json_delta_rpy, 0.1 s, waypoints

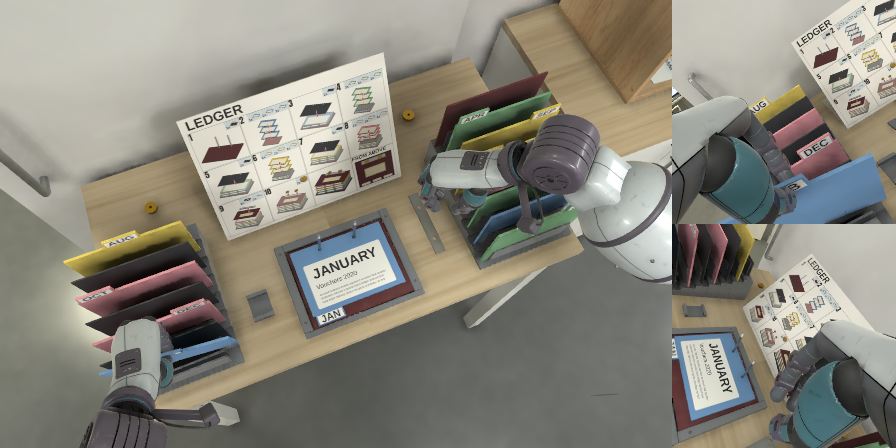R 834 -193 251, -1 -1 -100, 73 69 -2, 13, tips 21 41 153, 34 75 155, 9 75 154. L 761 340 245, 13 0 -99, -99 0 -13, 0, tips 20 -45 152, 28 -64 152, 8 -66 151. Base. Camera 539 124 1114, 35 -13 -93, -36 -93 -1

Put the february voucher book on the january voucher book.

{"right": {"position": {"x": 0.2, "y": -0.8, "z": -0.4}, "thumb": {"thumb_x": -0.1, "thumb_y": -0.1, "thumb_z": 0.3}, "index": {"index_x": -0.4, "index_y": -0.5, "index_z": 0.0}, "middle": {"middle_x": 0.2, "middle_y": -0.3, "middle_z": 0.5}}, "left": {"position": {"x": -3.5, "y": -81.5, "z": 13.6}, "rotation": {"roll": -0.1, "pitch": 0.8, "yaw": -0.5}, "thumb": {"thumb_x": 4.0, "thumb_y": -27.6, "thumb_z": -10.7}, "index": {"index_x": 1.0, "index_y": 17.0, "index_z": -9.0}, "middle": {"middle_x": -0.6, "middle_y": 7.7, "middle_z": -3.5}}, "base": {"forward": -0.3, "left": 0.3, "turn_left": 0.0}}
